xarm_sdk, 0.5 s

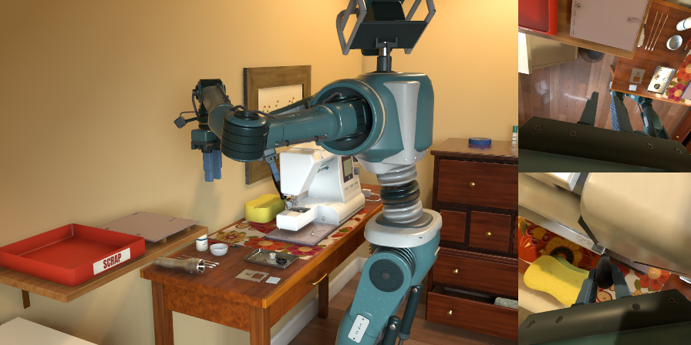R 512 -297 952, -29 -14 -95, -62 78 7, 25. L 357 329 1098, 0 0 -100, -1 -100 0, 23. Base. Camera -393 1389 1382, 49 -85 -21, -87 -50 -2
right.set_servo_cartesian([511.9, -296.5, 952.0, 175.7, -18.5, -140.1])
right.set_gripper_position(195)
left.set_servo_cartesian([356.9, 328.5, 1098.1, -179.9, -0.2, -0.3])
left.set_gripper_position(180)
base.move(0.0, 0.0, 0.0)

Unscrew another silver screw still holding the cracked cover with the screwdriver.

right.set_servo_cartesian([511.4, -296.5, 951.8, 194.9, -12.0, -205.1])
right.set_gripper_position(2)
left.set_servo_cartesian([356.6, 328.3, 1098.0, -179.9, -0.1, -0.4])
